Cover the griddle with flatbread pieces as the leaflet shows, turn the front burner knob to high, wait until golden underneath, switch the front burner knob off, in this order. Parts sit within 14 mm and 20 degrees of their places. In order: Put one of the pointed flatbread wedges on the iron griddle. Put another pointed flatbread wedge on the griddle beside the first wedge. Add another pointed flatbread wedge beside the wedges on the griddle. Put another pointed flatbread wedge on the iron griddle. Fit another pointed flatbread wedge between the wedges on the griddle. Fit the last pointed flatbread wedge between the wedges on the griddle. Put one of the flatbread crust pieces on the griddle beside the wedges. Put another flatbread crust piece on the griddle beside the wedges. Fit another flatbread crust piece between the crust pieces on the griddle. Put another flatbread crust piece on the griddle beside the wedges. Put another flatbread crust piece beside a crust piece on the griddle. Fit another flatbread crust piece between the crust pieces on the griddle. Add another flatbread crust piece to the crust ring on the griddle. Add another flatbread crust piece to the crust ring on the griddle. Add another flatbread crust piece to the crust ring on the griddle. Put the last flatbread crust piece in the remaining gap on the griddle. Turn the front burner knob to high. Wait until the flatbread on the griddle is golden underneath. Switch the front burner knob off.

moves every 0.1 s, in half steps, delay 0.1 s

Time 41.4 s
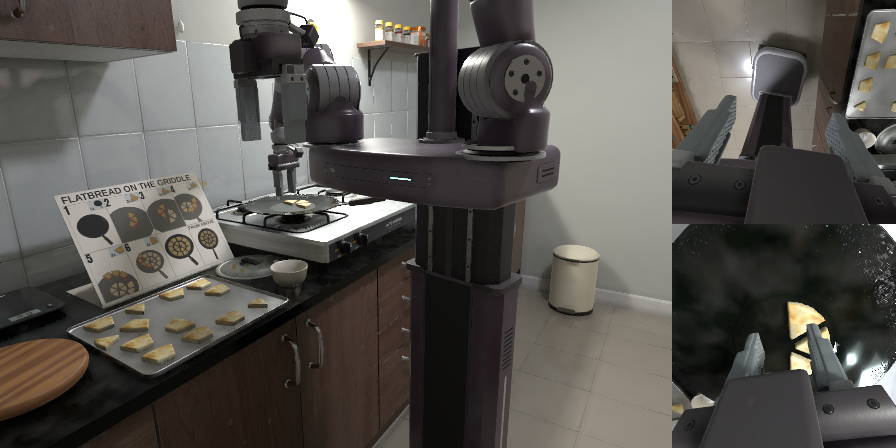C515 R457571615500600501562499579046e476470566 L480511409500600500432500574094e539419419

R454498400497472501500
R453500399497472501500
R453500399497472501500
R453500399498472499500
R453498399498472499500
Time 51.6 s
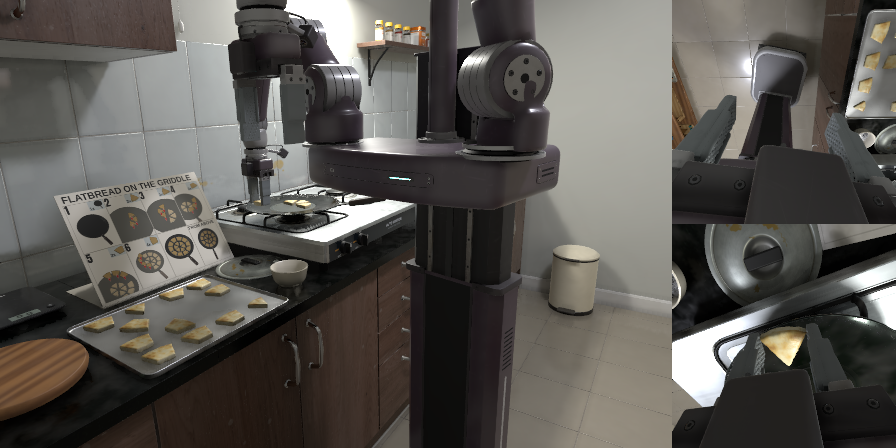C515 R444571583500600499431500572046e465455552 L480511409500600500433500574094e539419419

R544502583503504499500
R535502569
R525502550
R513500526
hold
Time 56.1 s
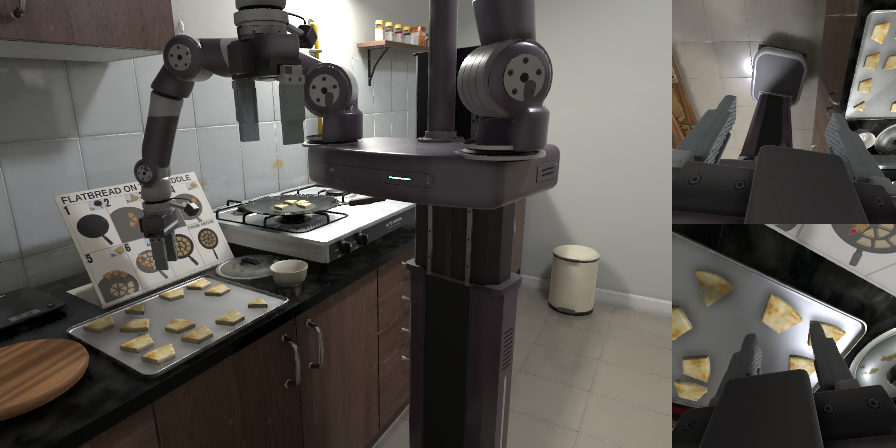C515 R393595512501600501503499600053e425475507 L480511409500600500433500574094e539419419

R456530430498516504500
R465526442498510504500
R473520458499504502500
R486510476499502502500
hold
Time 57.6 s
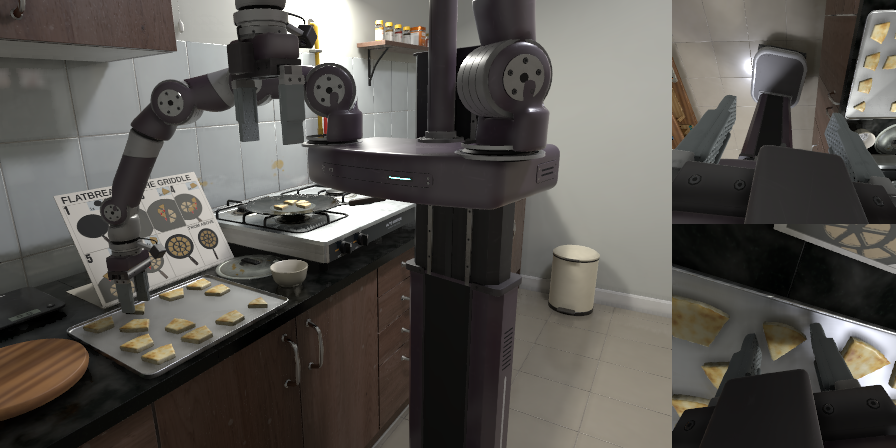C515 R382612494500600500514500599053e422497495 L480511409500600500433500574094e539419419

R503502499
R503500499
hold
R503498499500500500484
hold
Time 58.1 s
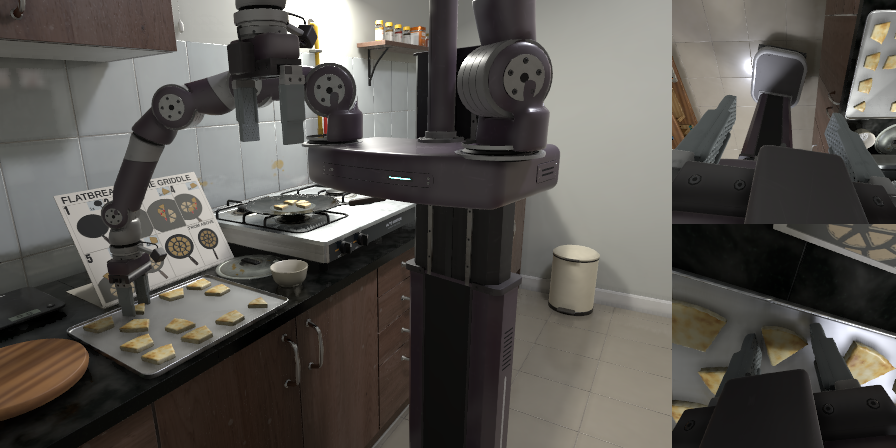C515 R382614494500600500514500599053e422498495 L480511409500600500433500574094e539419419

hold
hold
hold
hold
R504472502500500500496
R507448508
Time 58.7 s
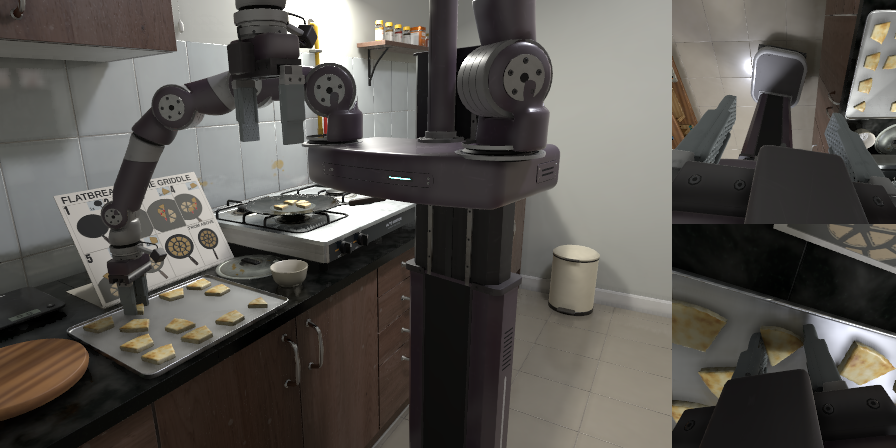C515 R382614494500600500514500599040e422498495 L480511409500600500433500574094e539419419

R520434529500496500500
R534434555500494500500
R546442575500494500500
R553452586501494498500
R555456591501494498500
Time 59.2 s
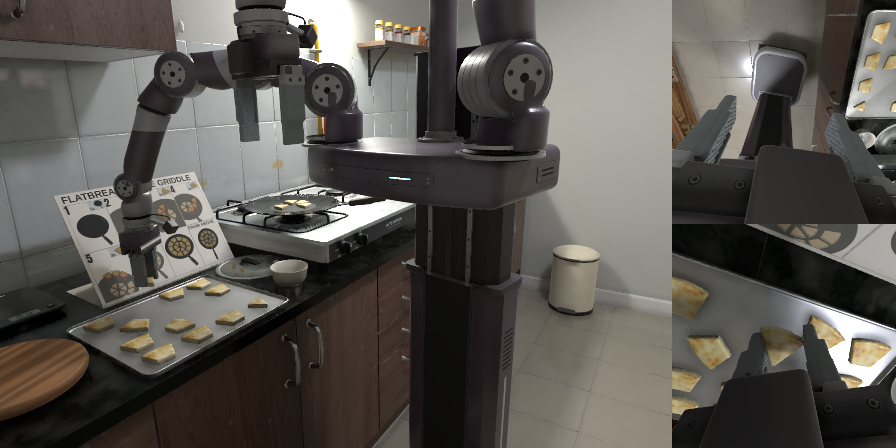C515 R388599505499600500510500599039e424481502 L480511409500600500433500574094e539419419

R555456591501494498500
R556456590501492498500
R556456590501492498500
R555456591501494498500
R557456592501494498500
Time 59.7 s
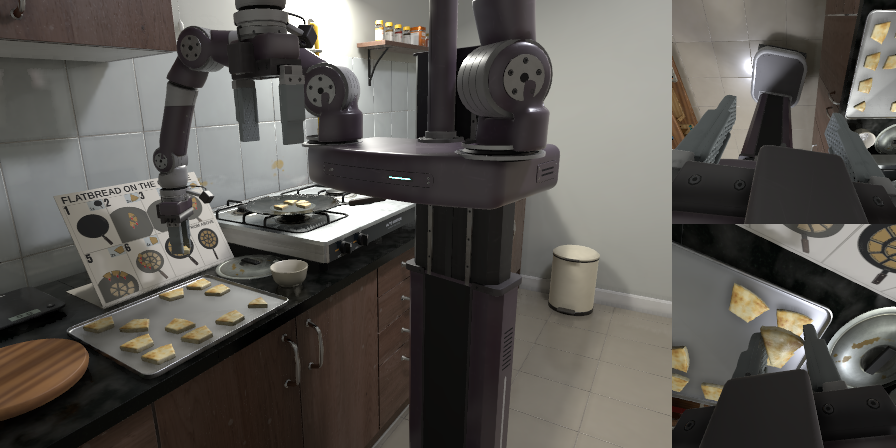C515 R402588529499600499503501600039e432467519 L480511409500600500432500574094e539420419

R557456592501494498500
R557458592501492498500
R557460592501492498500
R557462592501494498500
R559468593501494498500
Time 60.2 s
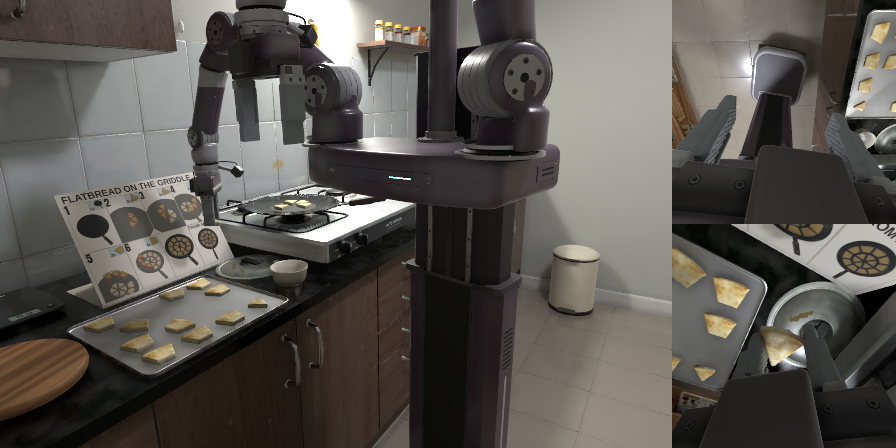C515 R416577554499600499497501600039e445458535 L480511409500600500433500574094e539420419

R558476595503494499500
R558484598503492499500
R560490599501492498500
R558494598501494498500
R560498599503494499500
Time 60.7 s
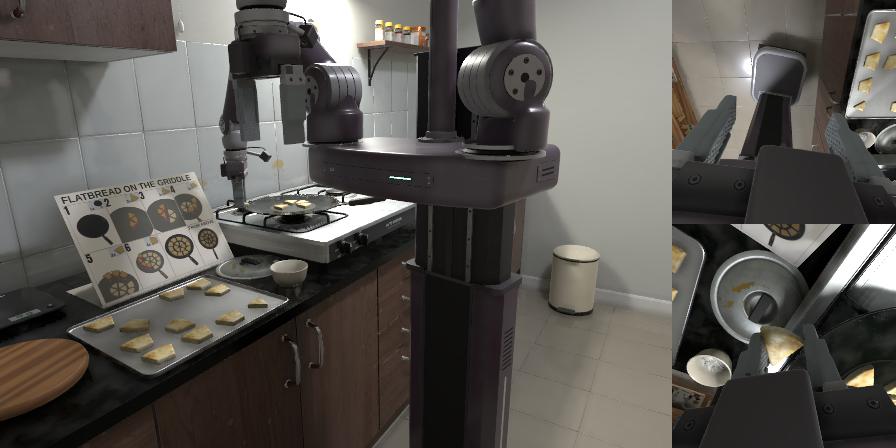C515 R430571580500600499490501600039e457457548 L480511409500600500433500574094e539420419

R558498598503494499500
R558498595502494501500
R557500592502494501500
R553502586503494499500
R543502571
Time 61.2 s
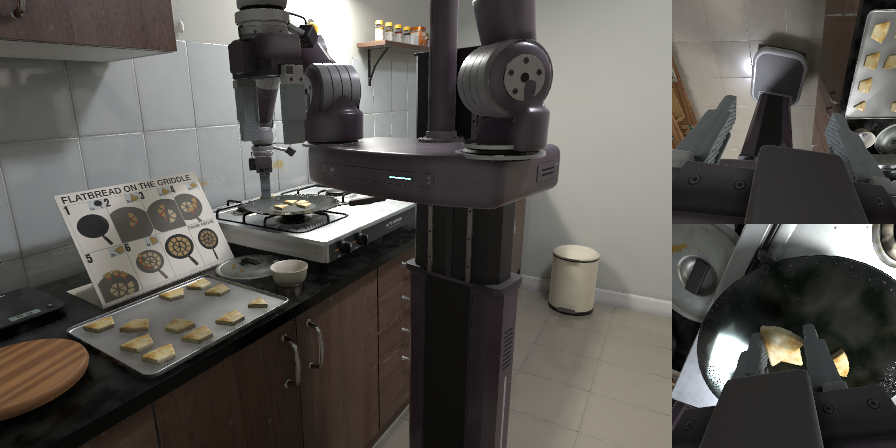C515 R445572606499600499484501599039e469466561 L480511409500600500433500574094e539419419

R531502551503498499500
R518500526
R508500507
hold
hold
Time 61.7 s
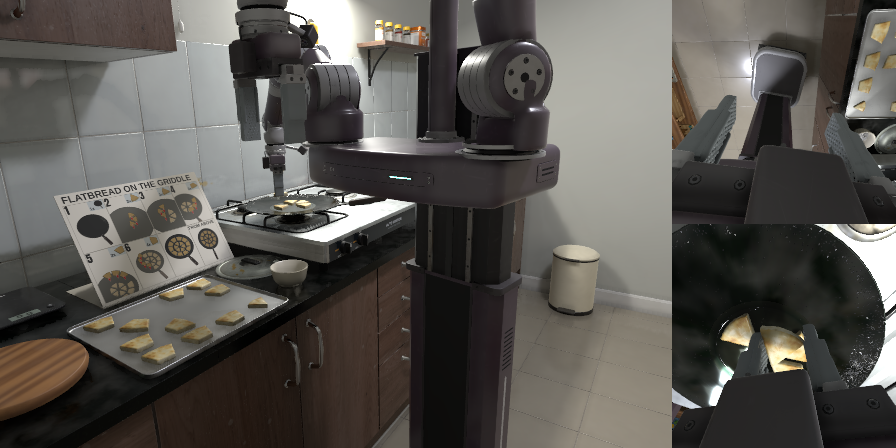C515 R452572618500600500482500598039e473474566 L480511409500600500433500574094e539419419

hold
hold
R498498499
hold
hold
hold
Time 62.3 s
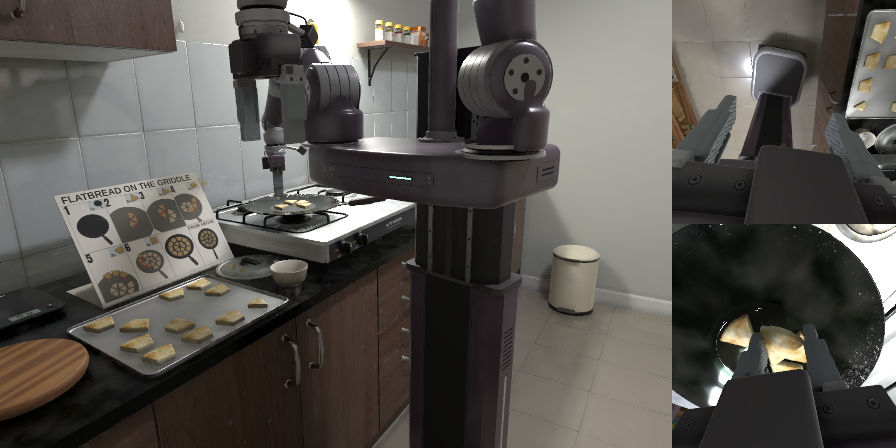C515 R452573618500600500482500598039e473474566 L480511409500600500433500574094e539420419

R500512496
R500526496
R499528497
R499524497500502500500
R501516498
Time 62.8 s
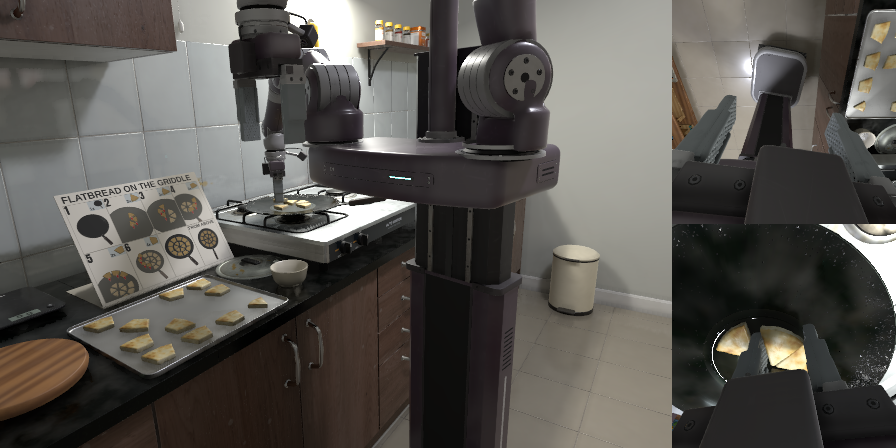C515 R451578618500600500482500598039e472477566 L480511409500600500433500574094e539420419

R502512496
R501508498502500501500
R501504498502500501510
R501500498500500500507
R501494498
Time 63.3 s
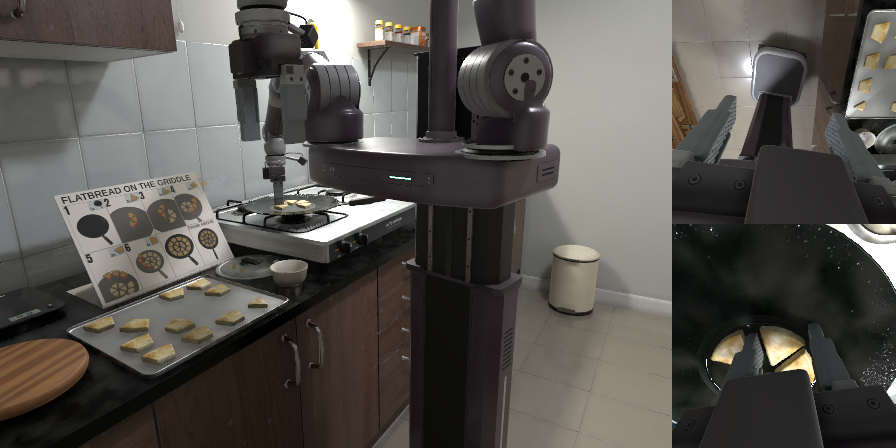C515 R451581618500600500483500599049e472480567 L480511409500600500433500574094e539419419

R500474496
R501454489500502500500
R500450462500512500500
R501460432500520500500
R500476409500524500500
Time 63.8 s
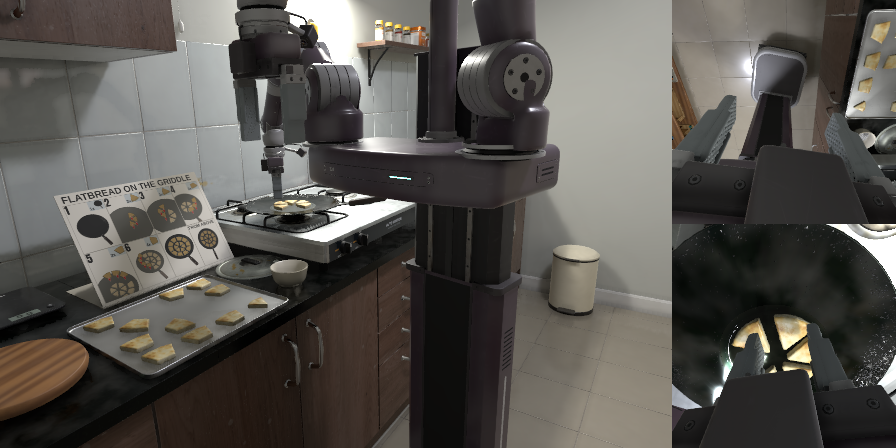C515 R451573613500600500489500599046e472471564 L480511409500600500433500574094e539419419

R498490394500528500510
R498498390497528501500
R498498390497528501500
R501498389498528499500e482456465 Le500502500
R501500389498528499500
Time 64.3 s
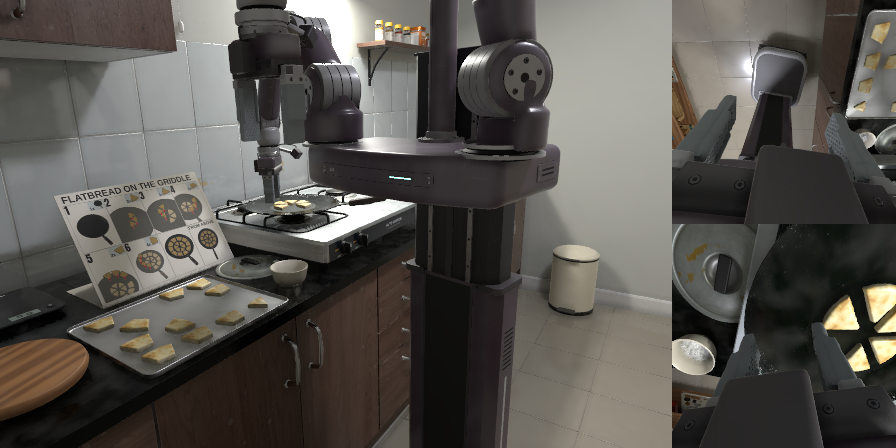C515 R451571585500600501515499599056e470454553 L480511409500600500433500574094e539420419

R501500389497526501500
R499500388497526501500
R499500388497528501500
R498500390497528501500
R498500390497528501500
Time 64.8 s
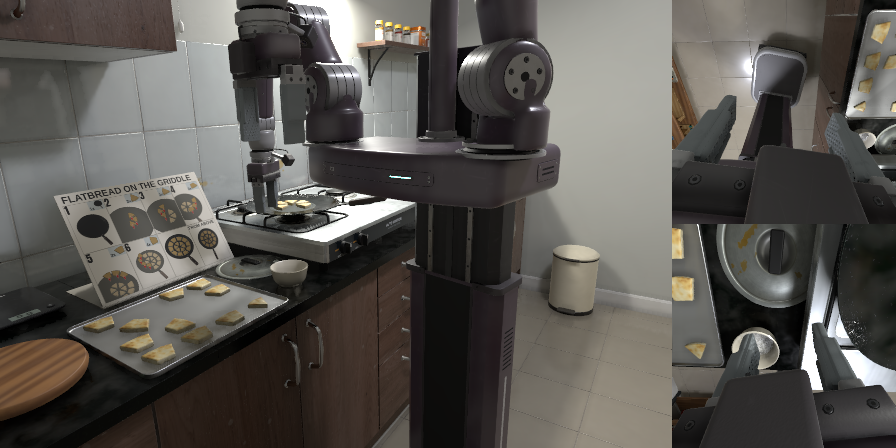C515 R452571555500600500540500592056e464446542 L480511409500600500433500574094e539420419

R499498388498528499500
R500498391500528500500e488496421 Le500498500
R499498393500528500500e510500403 Le500496500
R500500391498528499500
R498504394498526499500
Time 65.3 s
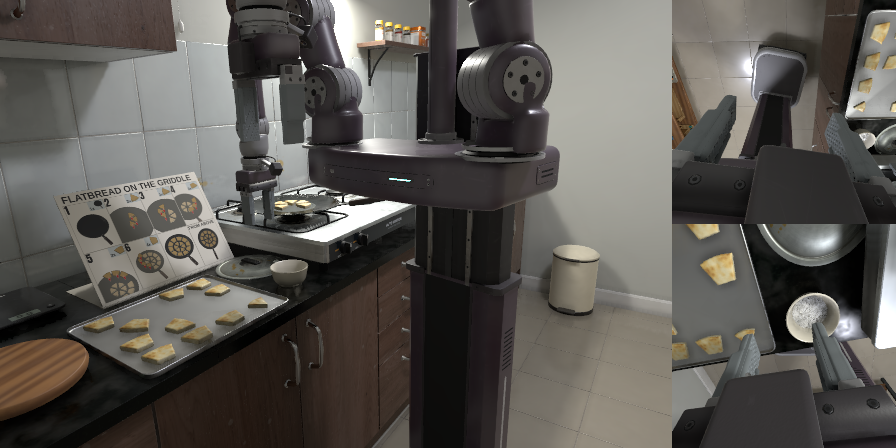C515 R452571526500600501562499578056e458444524 L480511409500600500432500574094e539419419

R495524400497526501500
R497546409496528503500
R496566427495528502500
R497578446496526500500
R498566467497520501500
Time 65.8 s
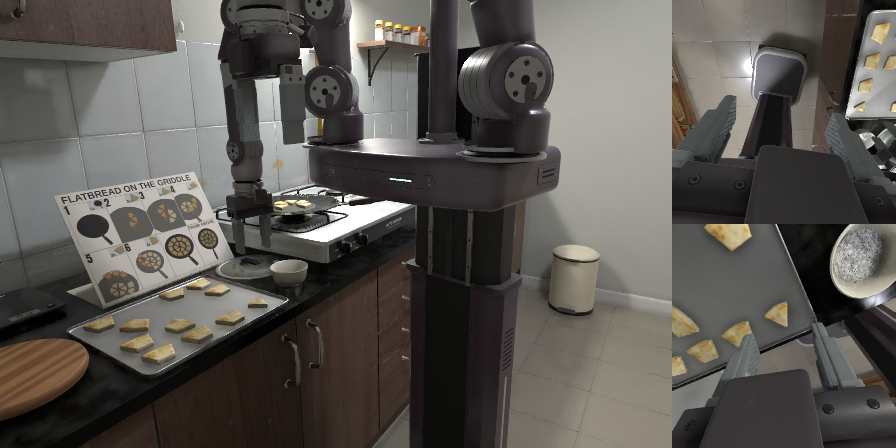C515 R452584503500600501580499560056e459454502 L480511409500600500433500574094e539419419

R499544481498514504500
R500532488499510502500
R502530492500508500500
R500534491500508500500e491534495 Le500498500
R501540489499508502500e478540495
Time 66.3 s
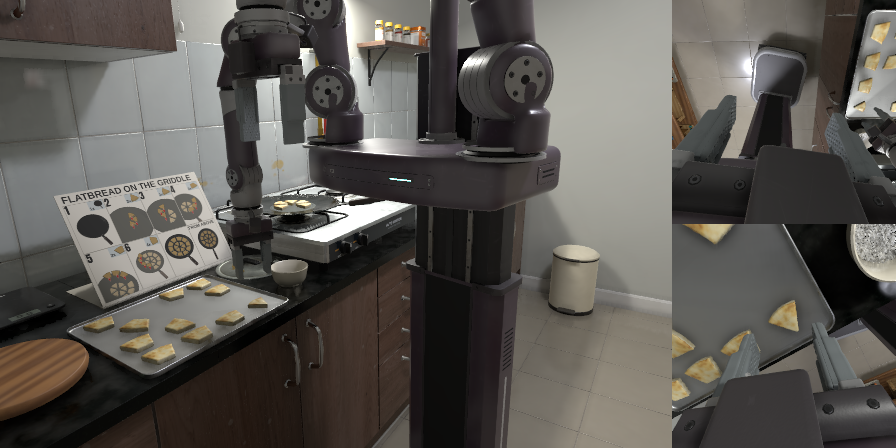C515 R452596498501600501587499550056e459468498 L480511409500600500433500574094e539419419

R500542488e473540495 Le500500500
R500528488
R500508496
hold
R504498500
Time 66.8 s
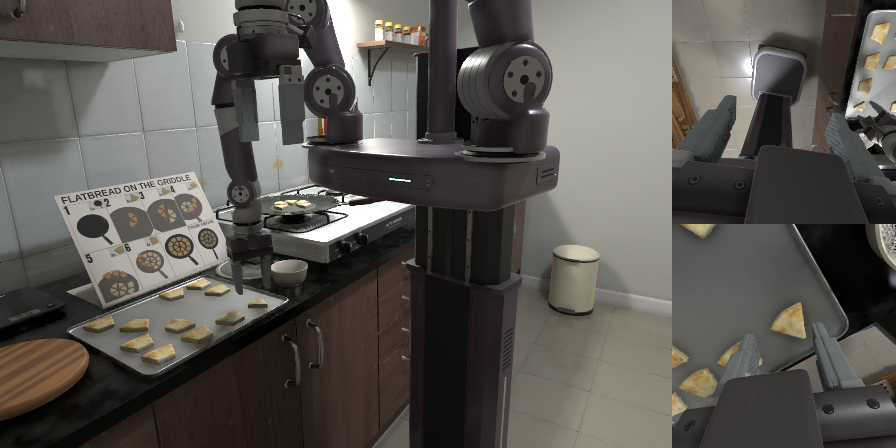C515 R451604496500600500588500548056e455476496 L480511409500600500433500574094e539419419

hold
hold
hold
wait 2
R504516502500502500500e486518504 Le500498500
R504532505e471534507
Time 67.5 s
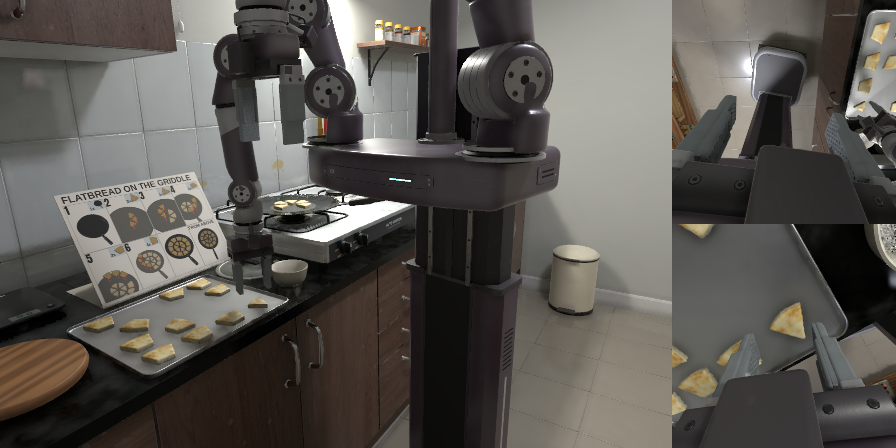C515 R452604496500600500588500548056e455476496 L480511409500600500433500574094e539419419

R503536504e471536507 Le502500501
R501530503e474530506
R501520503
R503514499
R503508499e487512502
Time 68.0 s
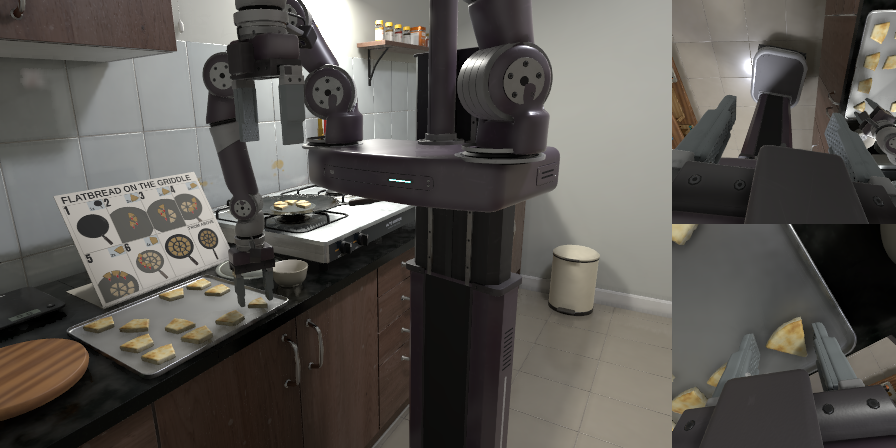C515 R452612497500600500588500547056e448484498 L480511409500600500433500574094e539420419

R503504499
R502502501
hold
R503498499
R503498499500502500481
